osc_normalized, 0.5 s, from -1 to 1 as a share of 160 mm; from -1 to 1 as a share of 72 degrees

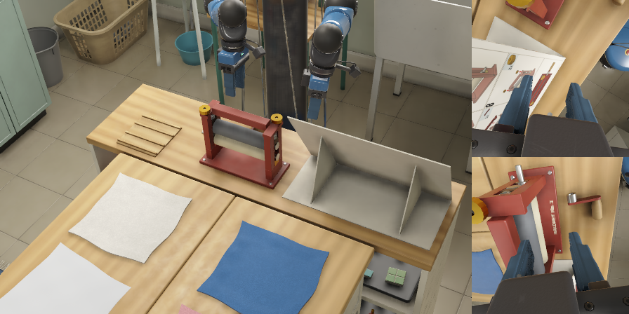R 517 -85 222, 17 -1 -99, -93 32 -16, 45. L 574 141 201, 6 -14 -99, -100 5 -7, 43. Base. Camera 1963 203 1342, -71 -15 -69, -14 99 -7

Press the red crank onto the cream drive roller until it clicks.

[-0.303, 0.343, -0.635, -0.001, 0.090, 0.038, 0.05, -0.104, 0.334, -0.332, -0.059, 0.044, 0.208, 0.10, 0.001, -0.002, 0.000]
